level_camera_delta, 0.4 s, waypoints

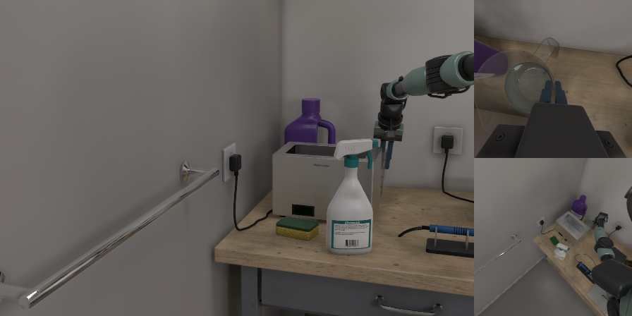R 439 448 1707, 2 94 35, 96 8 -28, 6. Camera 549, 0 24 97, 100 2 0

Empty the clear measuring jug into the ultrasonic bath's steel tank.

R499460500502499501494
